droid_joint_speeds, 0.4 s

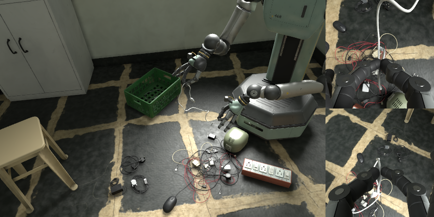R joints 21 16 -18 113 18 -86 100, 668 -247 641, 73 -13 -67, -16 -99 2, 0, tips 0 -9 146, 23 78 145, 0 8 149, -23 89 140. L joints 23 12 -45 87 -29 -45 123, 587 -78 415, 50 -48 -73, -72 -69 -4, 0, tips 0 8 146, 23 -78 145, 0 -4 148, -23 -78 145. Torso joints 389. Camera 1421 383 1405, -48 -54 -69, -68 73 -9

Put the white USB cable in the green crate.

[0.24, 0.27, 0.00, 0.35, -0.05, -0.32, 0.23, 1.00, 0.000, 0.000, 0.000, 0.000, 0.000, 0.000, 0.000, 0.000, 0.000, 0.000, 0.000, 0.000, 0.09, -0.37, -0.40, -0.36, 0.78, 0.02, -0.13, 1.00, 0.000, 0.000, 0.000, 0.000, 0.000, 0.000, 0.000, 0.000, 0.000, 0.000, 0.000, 0.000, 0.000]
